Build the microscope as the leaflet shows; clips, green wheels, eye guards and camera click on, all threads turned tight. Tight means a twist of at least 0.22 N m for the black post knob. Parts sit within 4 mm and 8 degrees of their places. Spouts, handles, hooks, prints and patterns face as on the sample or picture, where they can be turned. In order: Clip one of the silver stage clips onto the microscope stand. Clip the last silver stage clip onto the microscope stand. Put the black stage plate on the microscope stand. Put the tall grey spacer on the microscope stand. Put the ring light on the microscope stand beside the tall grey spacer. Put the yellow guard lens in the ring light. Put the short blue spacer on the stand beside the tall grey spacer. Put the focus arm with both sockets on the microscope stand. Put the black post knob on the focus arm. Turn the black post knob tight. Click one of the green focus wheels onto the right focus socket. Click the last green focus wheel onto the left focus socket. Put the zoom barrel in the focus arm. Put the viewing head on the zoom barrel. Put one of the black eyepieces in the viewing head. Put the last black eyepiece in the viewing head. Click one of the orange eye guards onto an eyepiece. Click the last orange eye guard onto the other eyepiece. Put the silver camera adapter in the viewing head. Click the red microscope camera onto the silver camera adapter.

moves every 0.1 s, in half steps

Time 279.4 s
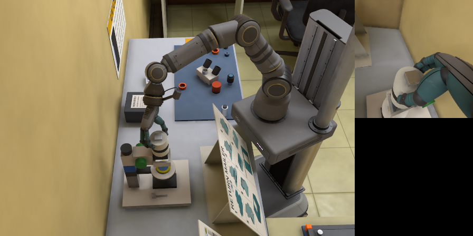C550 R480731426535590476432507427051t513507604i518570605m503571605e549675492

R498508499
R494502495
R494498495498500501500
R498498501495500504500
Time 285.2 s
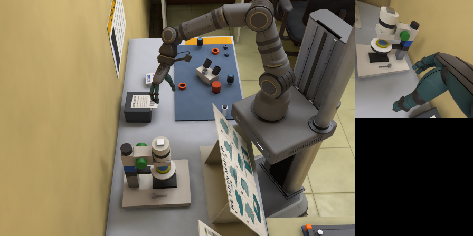C550 R484743489518596480427500431074t513496605i518582605m504582606e564670506

R538536616508504506500
R540536616508504506500e517504530
R544536616508504506500
R547534613508504506500
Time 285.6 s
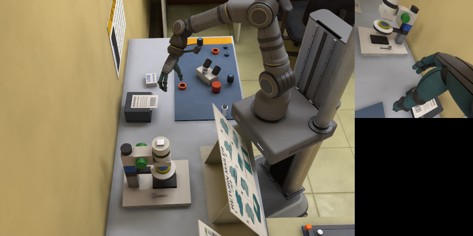C550 R491749510514598484426500433074t513496605i518582605m504582606e567670511

R551536612508504506500
R554536609508502506500
R558536608510504505500
R562536605510504505500
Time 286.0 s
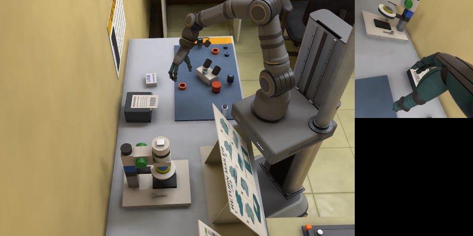C550 R501756531509599488424499435074t513496605i518582605m504582606e570671516

R563536603510504505500
R567538601508504506500
R569538601508504506500
R572538598510504505500
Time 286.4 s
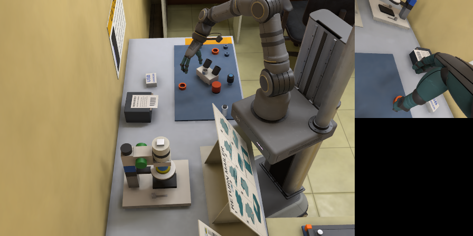C550 R511762547506600493423500437074t513496605i518582605m504582606e572674523

R572536592510504505500
R570534584510504505500
R559534568508502506500
R547532553506502505500
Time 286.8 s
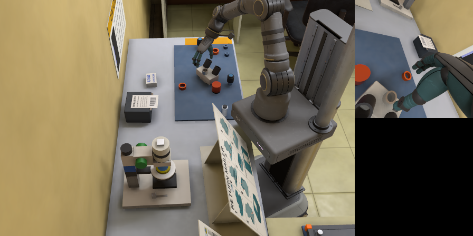C550 R525769565501600498421500439074t513496605i518582605m504582606e576677529

R528532532
R512528513
R502518501502500499500
hold
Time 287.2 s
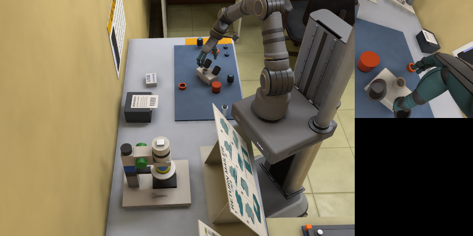C550 R529774569500600499421499439074t513496605i518582605m504582606e577680533

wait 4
R497500497
hold
hold
hold
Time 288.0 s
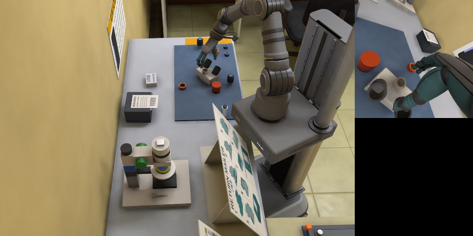C550 R529774569500600500421500439074t513496605i518582605m504582606e577680533

R498514499
R498532499500502500500
R498550499
R499556498e502526529
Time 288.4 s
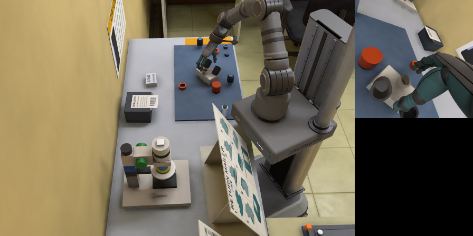C550 R529781569500600500420500440074t513496605i518582605m504582606e576682535

R499556498e502528529
R499552498
R499544498
R499532498
